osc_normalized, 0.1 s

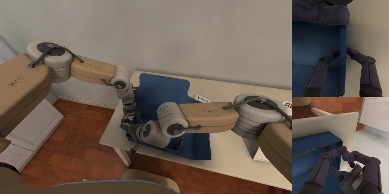R 319 147 867, 27 55 -79, 3 82 57, 0, tips 0 9 141, 0 11 108. L 384 138 814, -15 -16 -97, 4 98 -17, 6, tips 0 24 146, 0 1 145. Base. Camera 120 18 1371, 65 15 -75, 22 -98 0

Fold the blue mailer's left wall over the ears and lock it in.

[0.004, 0.001, 0.010, 0.000, 0.000, 0.000, 0.96, 0.000, -0.011, 0.003, 0.000, 0.000, 0.000, 0.005, 0.006, -0.001, 0.000, 0.000, 0.000, 1.00, 0.000, -0.043, -0.035, 0.000, 0.041, -0.058, 0.000, 0.000, 0.000]
